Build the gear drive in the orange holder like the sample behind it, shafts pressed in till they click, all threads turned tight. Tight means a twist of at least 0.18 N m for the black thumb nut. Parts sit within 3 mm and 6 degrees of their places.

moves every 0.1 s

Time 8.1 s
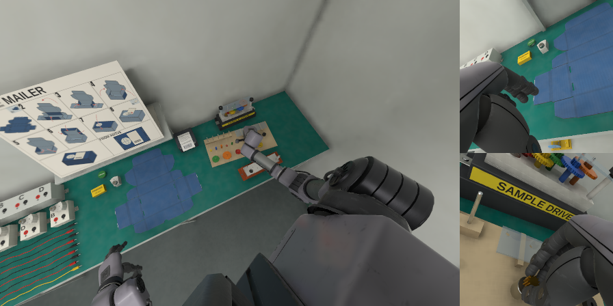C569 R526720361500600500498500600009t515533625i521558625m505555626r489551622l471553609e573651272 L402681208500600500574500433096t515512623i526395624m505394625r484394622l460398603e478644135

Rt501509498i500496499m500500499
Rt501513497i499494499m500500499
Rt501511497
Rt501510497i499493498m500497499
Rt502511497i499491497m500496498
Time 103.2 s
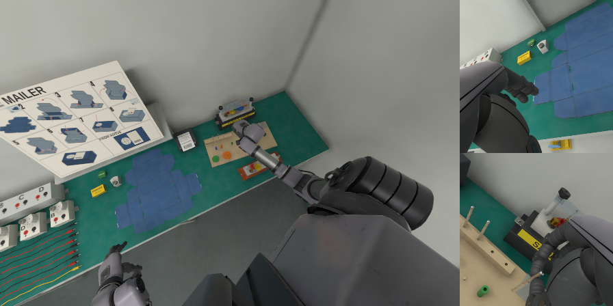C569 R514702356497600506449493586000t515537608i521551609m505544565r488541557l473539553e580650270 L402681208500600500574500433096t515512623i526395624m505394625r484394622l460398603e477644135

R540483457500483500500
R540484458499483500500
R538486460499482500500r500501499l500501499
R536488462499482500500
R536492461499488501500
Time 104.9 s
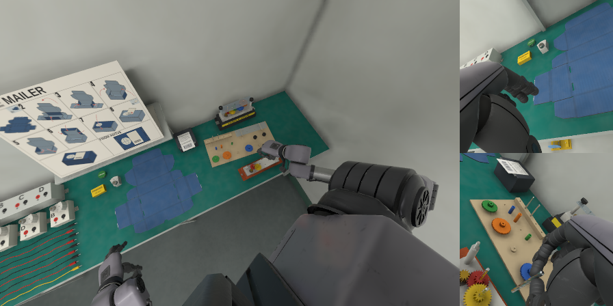C569 R547693321495600503422494562000t515537608i521551609m505545563r488543556l472540551e631616264 L402681208500600500574500433096t515512623i526395624m505394625r484394622l460398603e478644135

R500523500497500496500
R499526500497500496500
R499526500
R500525500
R500521500
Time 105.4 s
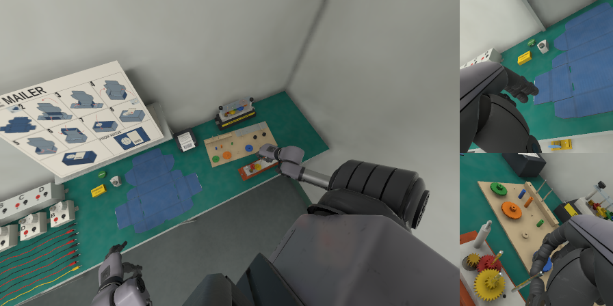C569 R547705321500600500422500562000t515537608i521551609m505545563r488543556l472540551e623627257 L402681208500600500574500433096t515512623i526395624m505394625r484394622l460398603e478644136

R500517500
R500510500
hold
hold
hold
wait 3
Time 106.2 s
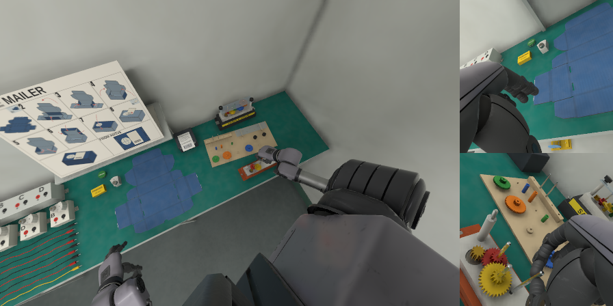C569 R547711321500600500422500562000t515537608i521551609m505545563r488543556l472540551e620630255 L402681208500600500574500433096t515512623i526395624m505394625r484394622l460398603e478644135

hold
R500501500
R500504500
R500506500499500499500
R500506500
R500499500500500500500
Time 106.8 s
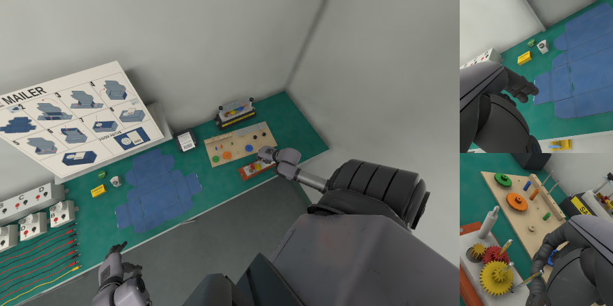C569 R547713321501600499422501562000t515539607i521550608m505545563r488543556l472540551e619631255 L402681208500600500574500433096t515512623i526395624m505394625r484394622l460398603e478644135

hold
Ri500497499
hold
hold
Rt501503499
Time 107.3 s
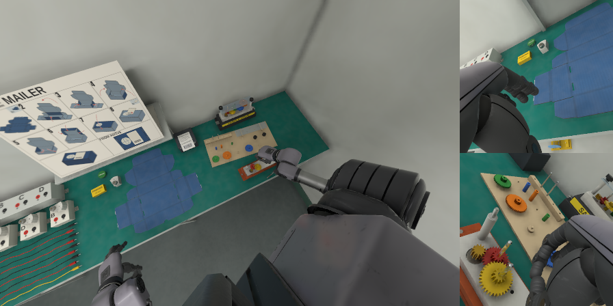C569 R546712321500600499422500562000t516539607i521549608m505545563r488543556l472540551e619630255 L402681208500600500574500433096t515512623i526395624m505394625r484394622l460398603e478644135

hold
R501499500t500501500i500499500r500500501l500500501
R501498499m500500502r500499503l500499502
R501498499m500500503l500499503
Rm500499504r500499503
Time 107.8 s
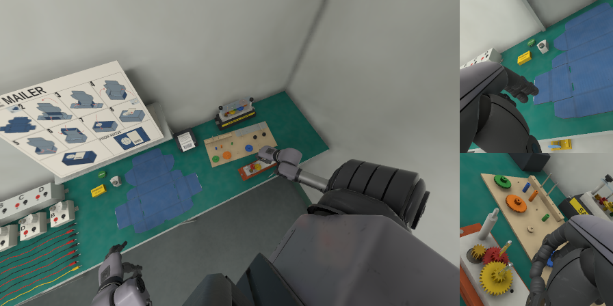C569 R547711320500600499422500562000t515539608i521550609m505544565r488542558l472539553e620630255 L402681208500600500574500433096t515512623i526395624m505394625r484394622l460398603e478644135

Rl500499502
hold
Rr500500501
R500501500
R500503500
R499505500
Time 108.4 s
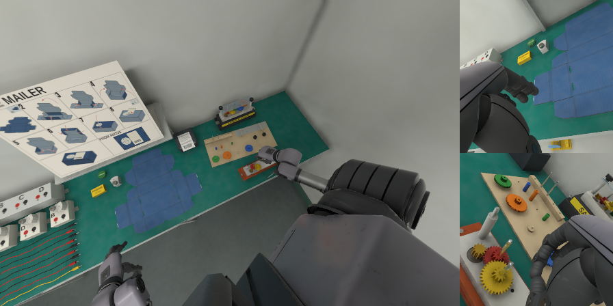C569 R547712320500600499422500562000t515539608i521550609m505544567r488541560l473538554e620630255 L402681208500600500574500433096t515512623i526395624m505394625r484394622l460398603e478644135

R499506500m500500501
R500506500
R501506500
R500505500
R499503500t500499500i500502500m500500502r500499502l500500502
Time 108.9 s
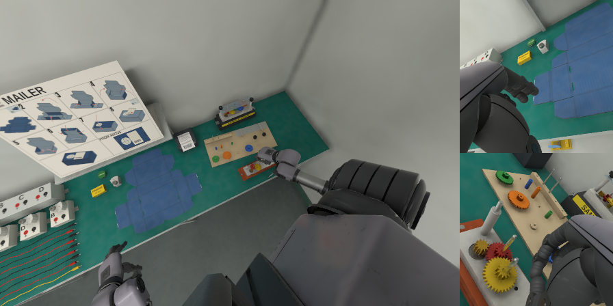C569 R547715320500600499422500562000t515539608i521550609m505544568r488541560l473538554e618632254 L402681208500600500574500433096t515512623i526395624m505394625r484394622l460398603e478644135

Rt500494501i501509501m500500504r500499504l500499504
Rt500491502i501512501m500500505r500499505l500499505
Rt500493501m500500504
Rt500496500r500500502
Ri500502500
hold
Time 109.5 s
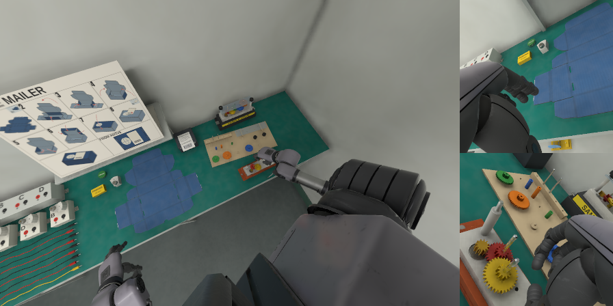C569 R547715320500600499422500562008t515530609i522563610m505543574r489540566l473537560e617632254 L402681208500600500574500433096t515512623i526395624m505394625r484394622l460398603e478644135

hold
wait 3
R500492500
R501484500
R501479500
R502480499
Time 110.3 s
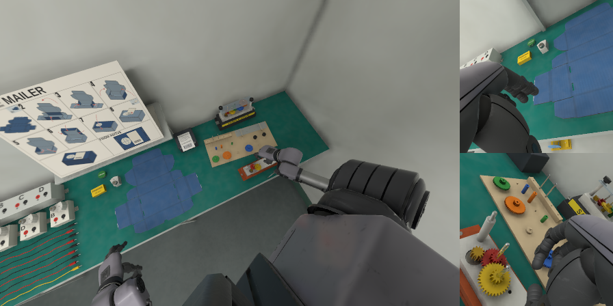C569 R547709320500600499422501562008t515530609i522563610m505543574r489540566l473537560e621629256 L402681208500600500574500433096t515512623i526395624m505394625r484394622l460398603e478644135

R505487496
R509495494
R509502494
R507505496
R504507498
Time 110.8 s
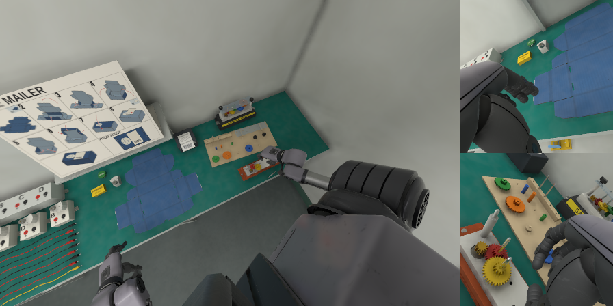C569 R550707318500600499422500562008t515530609i522563610m505543574r489540566l473537560e625624256 L402681208500600500574500433096t515512623i526395624m505394625r484394622l460398603e478644135

R501507499
R500507500
R500507500
R501507500
R501506500
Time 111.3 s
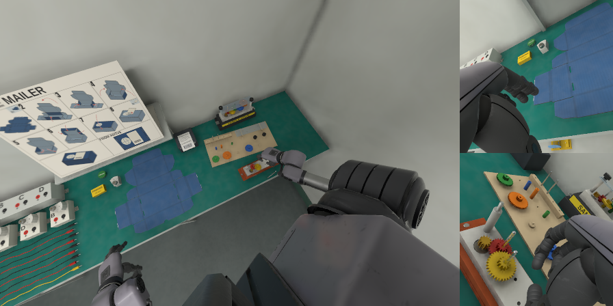C569 R551710318500600499422500562008t515530609i522563610m505543574r489540566l473537560e623626254 L402681208500600500574500433096t515512623i526395624m505394625r484394622l460398603e478644135

R501504500
hold
hold
hold
R500502500
R500503500
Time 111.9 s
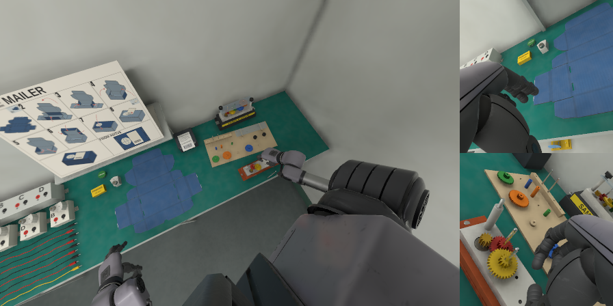C569 R551712318500600499422500562008t515530609i522563610m505543574r489540566l473537560e623627254 L402681208500600500574500433096t515512623i526395624m505394625r484394622l460398603e478644135

R500503500
hold
hold
hold
R500502500
R501503500
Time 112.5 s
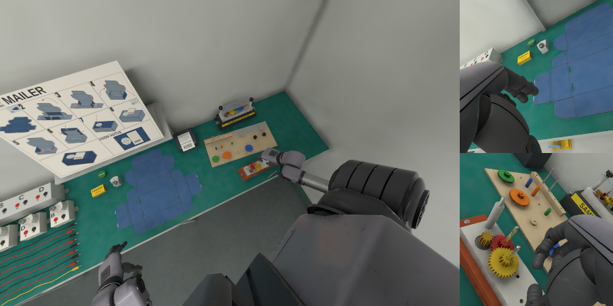C569 R551713318500600499422500562008t515530609i522563610m505543574r489540566l473537560e622627254 L402681208500600500574500433096t515512623i526395624m505394625r484394622l460398603e478644135

hold
R500501500
hold
hold
R501502500
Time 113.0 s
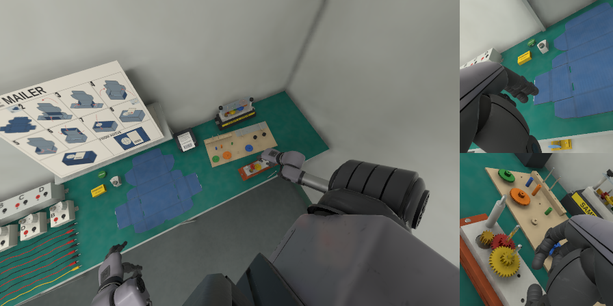C569 R551713318500600499422500562008t515530609i522563610m505543574r489540566l473537560e622628254 L402681208500600500574500433096t515512623i526395624m505394625r484394622l460398603e478644135

R501504500
hold
hold
hold
R500502500
R500503500
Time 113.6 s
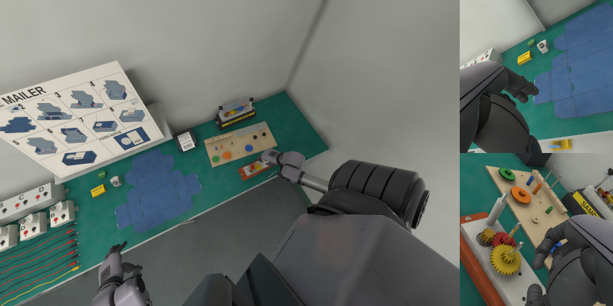C569 R551715318500600499422500562008t515530609i522563610m505543574r489540566l473537560e621628253 L402681208500600500574500433096t515512623i526395624m505394625r484394622l460398603e478644135

R500503500
hold
hold
hold
R501502500
R501504500
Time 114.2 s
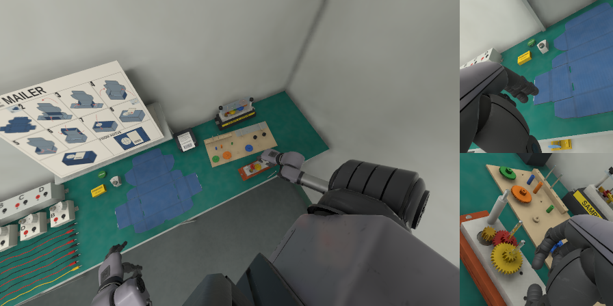C569 R551716318500600499422500562008t515530609i522563610m505543574r489540566l473537560e621629253 L402681208500600500574500433096t515512623i526395624m505394625r484394622l460398603e478644135

hold
hold
hold
R500491500
R500480499t501502500i500498500
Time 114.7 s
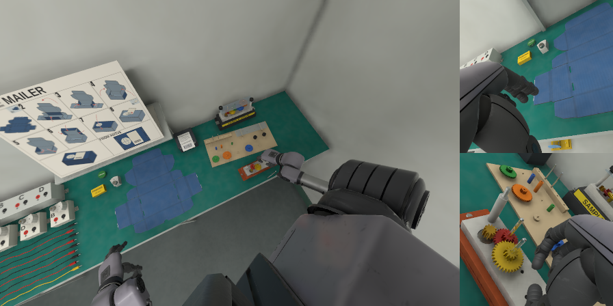C569 R551715318500600499422500562008t515530609i522563610m505543574r489540566l473537560e621628253 L402681208500600500574500433096t515512623i526395624m505394625r484394622l460398603e478644135

R503466499500501499500t501504499i500497499l500500499
R507460497500503499500t500502500i500498500l500500499
R514472492500512500500l500501500
R521491486500521501500l500500501
R524505482500527501500
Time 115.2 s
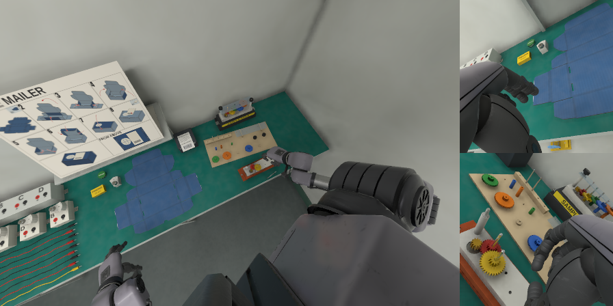C569 R556702316501600499429501571004t515533608i522560610m505543574r489540566l473538559e631617254 L402681208500600500574500433096t515512623i526395624m505394625r484394622l460398603e477644135

R526510482501526500500
R529515482501521500500
R530519480500515500500
R525519483500508500500
R517515489
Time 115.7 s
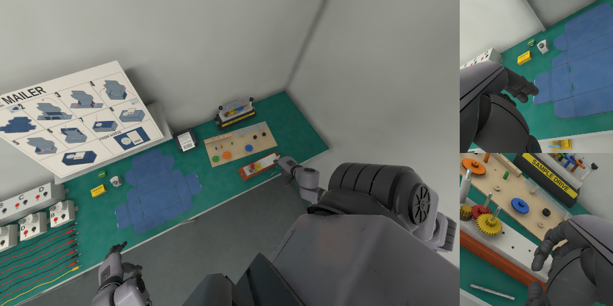C569 R570709306500600500460500591004t515533609i522560610m505543574r489540566l473537560e631614240 L402681208500600500574500433096t515512623i526395624m505394625r484394622l460398603e478644135

R509509494
hold
hold
hold
hold
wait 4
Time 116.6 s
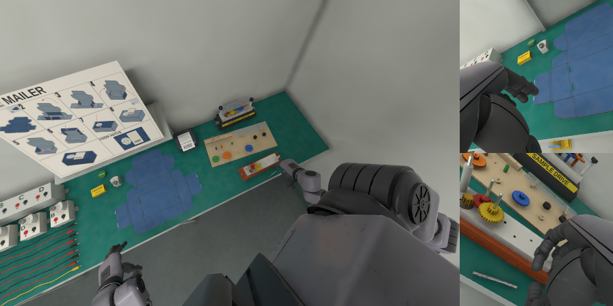C569 R573711304500600500460500592004t515533609i522560610m505543574r489540566l473537560e631614240 L402681208500600500574500433096t515512623i526395624m505394625r484394622l460398603e478644135

R496505500
R490510499
R481519497500501500500
R476525495
R478527495499501500500
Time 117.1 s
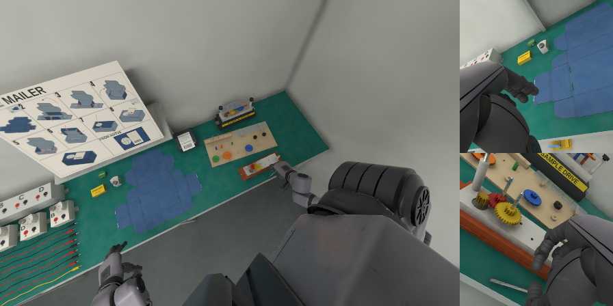C569 R565720303500600500461500592004t515533609i522560610m505543574r489540566l473537560e622623233 L402681208500600500574500433096t515512623i526395624m505394625r484394622l460398603e478644135

R484524496
R492522499
R497521500
R499519500
R500516500
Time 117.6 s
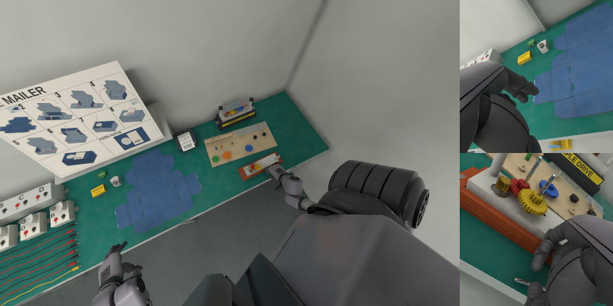C569 R562731302500600499461501592004t515533609i522560610m505543574r489540566l473537560e612631232 L402681208500600500574500433096t515512623i526395624m505394625r484394622l460398603e478644135

hold
R501503500i500501500
Ri500502500
hold
R500502501i500503501
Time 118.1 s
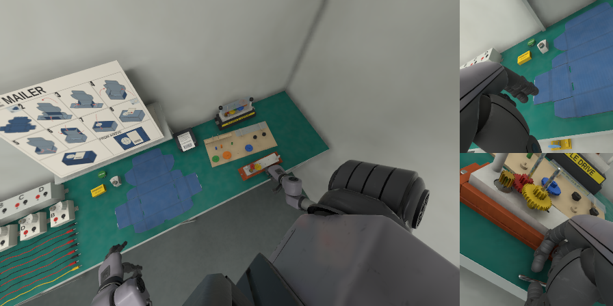C569 R562732302500600500461500592004t515533609i522559609m505543574r489540566l473537560e612632233 L402681208500600500574500433096t515512623i526395624m505394625r484394622l460398603e478644136

R500504501
R500500501500500500500
Ri500504502
R500500501
hold
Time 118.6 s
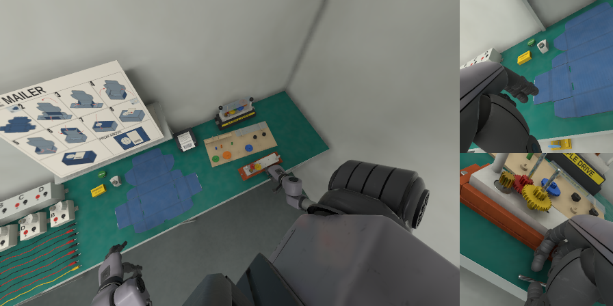C569 R562732302499600500461499592004t515533609i522560610m505543574r489540566l473537560e612632233 L402681208500600500574500433096t515512623i526395624m505394625r484394622l460398603e478644136

Ri500503501
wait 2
R499499501500496499500
R498498500501491500500
R498498499501488500500
R498500498501487501500i500502500
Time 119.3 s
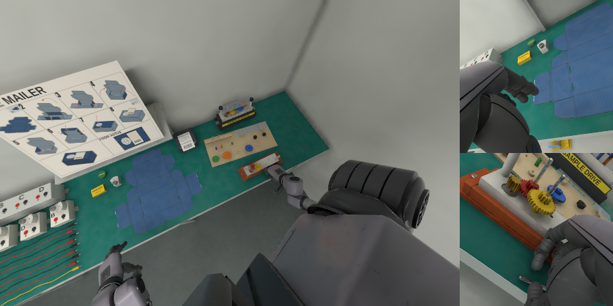C569 R561731302499600501453499588005t515532609i522562610m505543574r489540566l473537560e613631234 L402681208500600500574500433096t515512623i526395624m505394625r484394622l460398603e478644135

R498502498501491501500i500499499
R500503499i500498499
R500503500500499500500
hold
hold
